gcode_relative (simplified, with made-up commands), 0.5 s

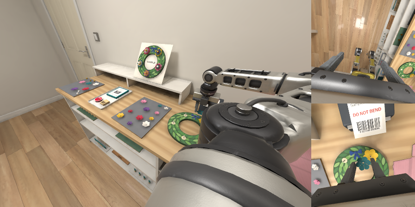R 134 -582 81, 1 -10 -100, -100 -5 0, 43. L 389 106 395, 0 0 -100, 0 -100 0, 110. Base. Head -56 35. Camera 89 -73 446, 46 -68 -57, -83 -56 0

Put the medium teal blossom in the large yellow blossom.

T1 G91 G1 X-23.3 Y-1.5 Z-15.0 A-0.2 B-0.2 C-1.4 S40.8
